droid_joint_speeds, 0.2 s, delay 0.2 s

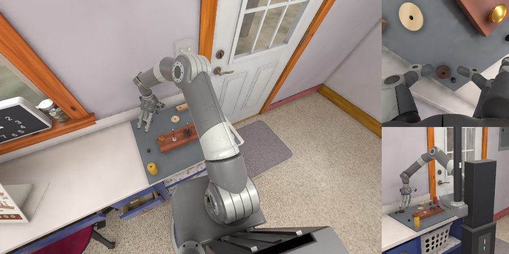R joints -3 57 27 77 -44 62 -122, 674 217 876, -3 1 -100, -77 63 3, 52, tips 0 -39 162, 30 125 157, 0 37 164, -30 121 160. Torso joints 804. Base. Head -15 56. Camera 9 139 1661, 55 -14 -82, -25 -97 0

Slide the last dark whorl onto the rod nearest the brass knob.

[-0.19, 0.35, -0.03, -0.56, -0.04, 0.20, -0.11, 0.65, 0.000, 0.000, 0.000, 0.000, 0.000, 0.000, 0.000, 0.000, 0.000, 0.000, -0.007, 0.003, 0.000, 0.000, 0.000, 0.00, 0.00, 0.00]
